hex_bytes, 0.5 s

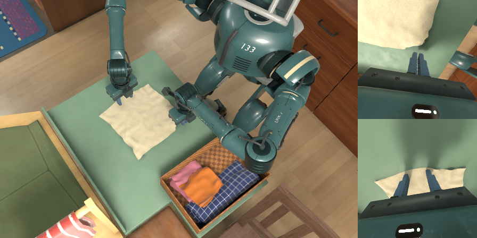R -161 1199 638, 0 100 0, 74 0 67, 43. L 68 1174 535, 2 100 1, 79 -2 62, 4. Base. Camera 1212, 4 91 42, 100 -4 0

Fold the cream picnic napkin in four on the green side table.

8037FD7F38008008009A982353C7AF80180279BBBA800800800
